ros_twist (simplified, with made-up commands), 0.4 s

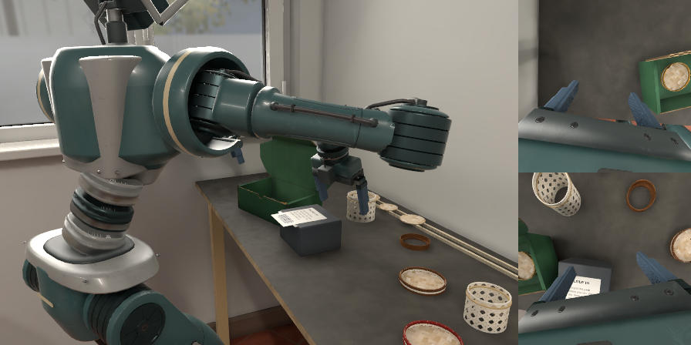R 389 -295 115, 30 -5 -95, -20 -98 -1, 110. L 541 177 125, 22 -18 -96, -58 -82 2, 90. Base. Camera -416 -701 454, 74 61 -29, 63 -78 -2

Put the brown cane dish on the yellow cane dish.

right_twist: {linear: {x: -0.059, y: -0.217, z: -0.006}, angular: {x: 0.00, y: 0.00, z: 0.00}}
right_gripper: {position: 0.110}
left_twist: {linear: {x: 0.000, y: 0.000, z: 0.000}, angular: {x: 0.00, y: 0.00, z: 0.00}}
left_gripper: {position: 0.090}
cmd_vel: {linear: {x: 0.000, y: 0.000}, angular: {z: 0.000}}
